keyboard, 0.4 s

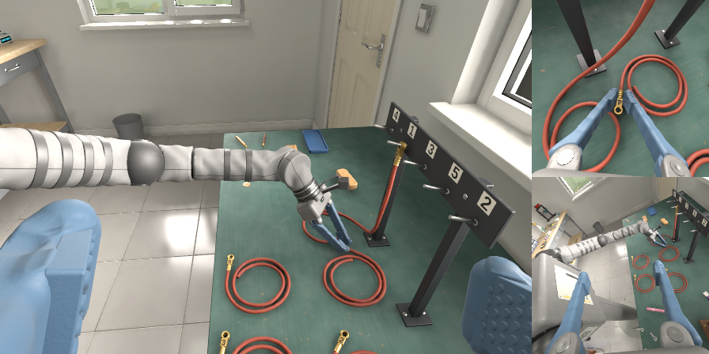R 15 80 49, -23 53 82, 95 28 9, 124. L 191 594 515, 56 78 -30, -47 0 -88, 10. Camera 1373, -1 59 81, 100 1 0

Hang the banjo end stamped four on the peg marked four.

L> a2 r38 w1 q1 x10
